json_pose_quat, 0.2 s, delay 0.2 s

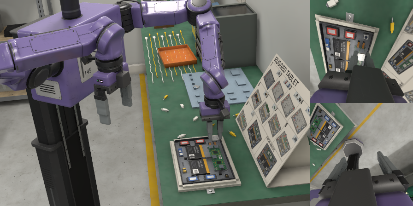R 370 -249 333, 0 0 -100, 0 -100 0, 94. L 491 120 68, -1 1 -100, 83 56 -1, 23. Base. Camera 1003 -1065 882, -47 75 -46, 87 49 -8
{"right": {"position": [0.370, -0.249, 0.333], "rotation": [0.000, -1.000, -0.001, -0.001], "gripper": 0.094}, "left": {"position": [0.491, 0.120, 0.068], "rotation": [0.006, -0.470, -0.883, 0.000], "gripper": 0.023}, "base": [0.000, 0.000, 0.000]}

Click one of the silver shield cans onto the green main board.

{"right": {"position": [0.370, -0.248, 0.333], "rotation": [0.001, -1.000, -0.001, -0.001]}, "left": {"position": [0.503, 0.095, 0.039], "rotation": [0.002, -0.473, -0.881, 0.002], "gripper": 0.019}}
